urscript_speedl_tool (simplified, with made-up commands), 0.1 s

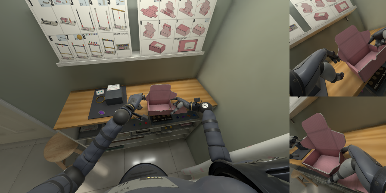R 178 573 408, -84 52 -14, -17 -1 98, 91, tips 16 -10 124, 24 97 126, 7 95 125, -10 43 56, -22 42 51. L -16 504 386, 26 86 44, -22 49 -84, 41, tips 15 -19 124, 22 -73 125, 6 -75 125, -10 -40 66, -22 -39 60. Base. Head -9 49. Camera 1422, 0 75 66, 100 0 0

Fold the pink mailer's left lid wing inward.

right: speedl(in_tool([0.000, 0.000, 0.000, 0.00, 0.00, 0.00]), a=5)
right: rq_move(52)
right: set_thumb([0.000, 0.000, 0.000])
right: set_index([0.000, 0.000, 0.000])
right: set_middle([0.000, 0.000, 0.000])
right: set_ring([0.000, 0.000, 0.000])
right: set_little([0.000, 0.000, 0.000])
left: speedl(in_tool([0.096, 0.014, -0.007, 0.00, 0.00, 0.00]), a=5)
left: rq_move(145)
left: set_thumb([0.000, 0.000, 0.000])
left: set_index([0.000, 0.000, 0.000])
left: set_middle([0.000, 0.000, 0.000])
left: set_ring([0.000, 0.000, 0.000])
left: set_little([0.000, 0.000, 0.000])
set_base([0.000, 0.000, 0.00])
set_head([0.00, 0.00])
